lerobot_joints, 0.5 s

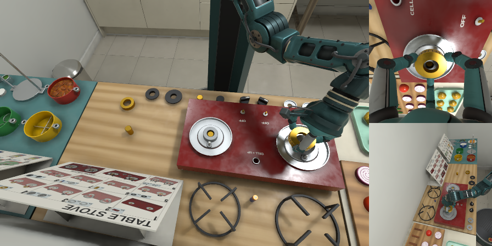R joints -73 46 68 -38 -97 -121, 302 502 118, 0 -1 -100, -100 -5 0, 63, tips 0 -39 152, 35 20 152, -35 20 152. Torso joints 709. Base. Camera 680 435 654, -33 -38 -87, -65 75 -8
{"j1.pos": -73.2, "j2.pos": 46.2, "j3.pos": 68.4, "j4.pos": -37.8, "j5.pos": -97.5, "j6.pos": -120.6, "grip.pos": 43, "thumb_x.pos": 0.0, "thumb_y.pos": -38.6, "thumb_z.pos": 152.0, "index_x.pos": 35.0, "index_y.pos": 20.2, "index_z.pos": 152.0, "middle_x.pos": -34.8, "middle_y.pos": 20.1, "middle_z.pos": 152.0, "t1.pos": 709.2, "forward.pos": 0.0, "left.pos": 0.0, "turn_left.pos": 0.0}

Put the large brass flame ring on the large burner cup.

{"j1.pos": -74.4, "j2.pos": 48.0, "j3.pos": 63.6, "j4.pos": -37.7, "j5.pos": -94.8, "j6.pos": -118.6, "grip.pos": 32, "thumb_x.pos": 0.0, "thumb_y.pos": -25.0, "thumb_z.pos": 148.4, "index_x.pos": 17.0, "index_y.pos": 12.2, "index_z.pos": 147.0, "middle_x.pos": -18.1, "middle_y.pos": 10.8, "middle_z.pos": 146.6, "t1.pos": 709.3, "forward.pos": 0.0, "left.pos": 0.0, "turn_left.pos": 0.0}
